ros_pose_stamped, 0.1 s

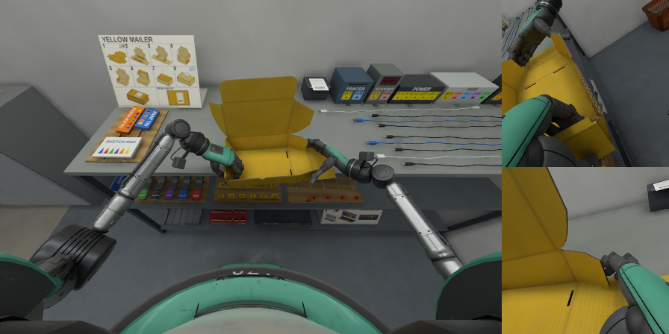R 471 -193 893, 9 83 -55, 99 -4 9, 96, tips 15 -36 106, 21 130 107, 4 130 109, -13 131 104, -31 125 83. L 420 80 872, -10 -6 -99, -5 100 -5, 21, tips 16 -39 122, 21 -74 125, 4 -76 124, -12 -75 121, -27 -79 109. Base. Head 0 50. Camera 102 0 1360, 59 0 -80, 0 -100 0
right_pose: {position: {x: 0.4705, y: -0.1934, z: 0.8926}, orientation: {x: -0.618, y: -0.626, z: -0.371, w: 0.298}}
right_gripper: {position: 0.0960}
right_thumb: {thumb_x: 0.0155, thumb_y: -0.0363, thumb_z: 0.1063}
right_index: {index_x: 0.0211, index_y: 0.1303, index_z: 0.1067}
right_middle: {middle_x: 0.0041, middle_y: 0.1299, middle_z: 0.1086}
right_ring: {ring_x: -0.0127, ring_y: 0.1311, ring_z: 0.1045}
right_little: {little_x: -0.0306, little_y: 0.1250, little_z: 0.0835}
left_pose: {position: {x: 0.4202, y: 0.0801, z: 0.8720}, orientation: {x: 0.022, y: -0.998, z: 0.028, w: 0.050}}
left_gripper: {position: 0.0210}
left_thumb: {thumb_x: 0.0157, thumb_y: -0.0389, thumb_z: 0.1223}
left_index: {index_x: 0.0208, index_y: -0.0742, index_z: 0.1251}
left_middle: {middle_x: 0.0037, middle_y: -0.0755, middle_z: 0.1244}
left_ring: {ring_x: -0.0124, ring_y: -0.0752, ring_z: 0.1213}
left_little: {little_x: -0.0271, little_y: -0.0786, little_z: 0.1095}
base: {forward: 0.0000, left: 0.0000, turn_left: 0.000}
head: {pan: -0.001, tilt: 0.874}

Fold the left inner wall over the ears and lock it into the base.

right_pose: {position: {x: 0.4704, y: -0.1932, z: 0.8925}, orientation: {x: -0.618, y: -0.626, z: -0.371, w: 0.298}}
right_thumb: {thumb_x: 0.0152, thumb_y: -0.0357, thumb_z: 0.1059}
right_index: {index_x: 0.0219, index_y: 0.1299, index_z: 0.1068}
right_middle: {middle_x: 0.0041, middle_y: 0.1299, middle_z: 0.1085}
right_ring: {ring_x: -0.0126, ring_y: 0.1310, ring_z: 0.1043}
right_little: {little_x: -0.0304, little_y: 0.1251, little_z: 0.0829}
left_pose: {position: {x: 0.4202, y: 0.0795, z: 0.8727}, orientation: {x: 0.021, y: -0.997, z: 0.046, w: 0.055}}
left_gripper: {position: 0.0060}
left_thumb: {thumb_x: 0.0178, thumb_y: -0.0608, thumb_z: 0.1124}
left_index: {index_x: 0.0203, index_y: -0.0577, index_z: 0.1213}
left_middle: {middle_x: 0.0038, middle_y: -0.0702, middle_z: 0.1227}
left_ring: {ring_x: -0.0122, ring_y: -0.0709, ring_z: 0.1204}
left_little: {little_x: -0.0272, little_y: -0.0790, little_z: 0.1095}
base: {forward: 0.0001, left: 0.0000, turn_left: 0.000}
head: {pan: 0.001, tilt: 0.873}
